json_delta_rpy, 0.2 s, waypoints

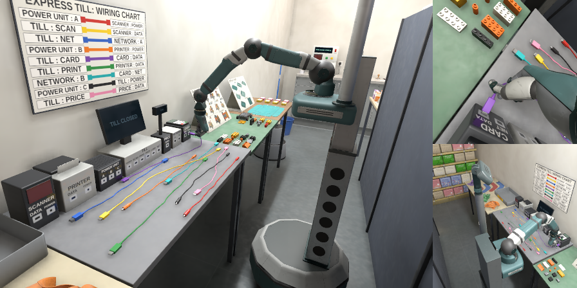R 661 125 841, 60 -5 -80, -79 6 -61, 0, tips 54 53 113, 20 45 120, 5 36 70. Base. Camera -40 1382 1343, 38 -85 -36, -90 -43 5

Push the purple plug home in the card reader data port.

{"arm": {"position": {"x": 4.6, "y": -2.0, "z": -3.1}, "rotation": {"roll": 0.1, "pitch": 0.0, "yaw": 0.0}, "index": {"index_x": 0.1, "index_y": 0.0, "index_z": 0.0}, "middle": {"middle_x": 0.0, "middle_y": 0.3, "middle_z": 0.1}}, "base": {"forward": -0.1, "left": 0.0, "turn_left": 0.0}}
